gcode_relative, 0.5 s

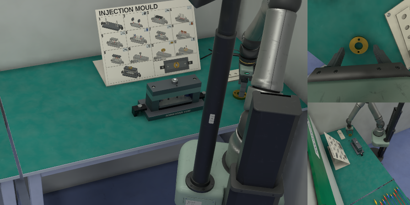R 490 4 40, 0 0 -100, 100 -1 0, 76. Base. Camera -1151 245 1173, 79 5 -61, 11 -99 7

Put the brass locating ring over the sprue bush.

G91 G1 X0.2 Y-0.1 Z-13.1 A-0.5 B0.5 C0.0 S76.3
